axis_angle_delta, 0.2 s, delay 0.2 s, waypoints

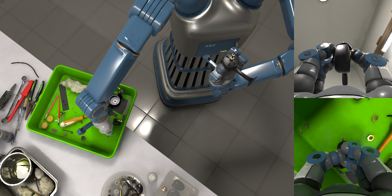R 495 -540 31, 11 0 -99, -89 -46 -10, 0, tips 0 -7 107, 16 6 111, -16 6 111. L 429 -135 312, 5 -20 98, 49 -85 -20, 22, tips 0 23 115, 15 -22 117, -15 -22 117. Camera 687 -402 901, -31 4 -95, 14 99 0

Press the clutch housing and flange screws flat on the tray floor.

right position: -0.2 -0.5 0.2; rotation: 0.01 0.09 1.00 6.0; thumb: 0.0 0.0 0.0; index: -0.1 -0.1 -0.1; middle: 0.1 -0.1 0.0
left position: 0.0 0.0 0.0; rotation: 0.07 0.30 0.95 0.5; gripper: 0.8; thumb: 0.0 -1.5 -0.8; index: -0.7 1.3 -0.7; middle: 0.7 1.2 -0.6
